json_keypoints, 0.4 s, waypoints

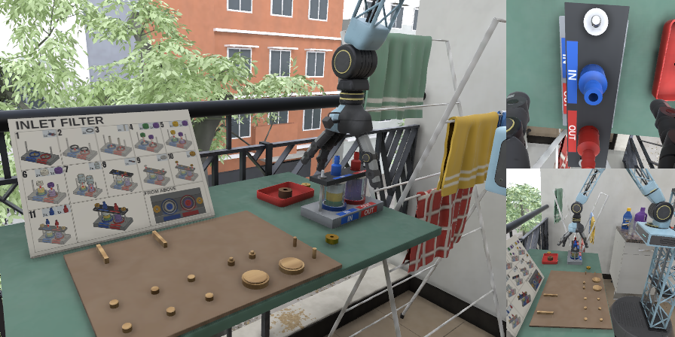R 635 12 120, 0 -1 -100, 99 15 0, 152, tips 0 -90 177, 30 121 160, 0 88 179, -30 118 162. Base. Camera -64 698 386, 83 -48 -27, -50 -87 2
{"arm": {"points": [635.8, 12.8, 240.2, 550.1, -0.5, 120.5, 720.6, 24.6, 119.8], "thumb": [0.0, -89.5, 177.4], "index": [30.3, 121.2, 160.0], "middle": [0.0, 87.7, 179.1], "ring": [-30.3, 117.8, 162.4]}, "base": [0.0, 0.0, 0.000]}

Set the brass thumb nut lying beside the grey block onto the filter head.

{"arm": {"points": [635.8, 12.3, 261.3, 553.5, -0.6, 141.8, 717.2, 23.5, 140.9], "thumb": [0.0, -84.4, 175.9], "index": [30.3, 124.0, 157.1], "middle": [0.0, 81.2, 178.0], "ring": [-30.3, 124.5, 156.8]}}
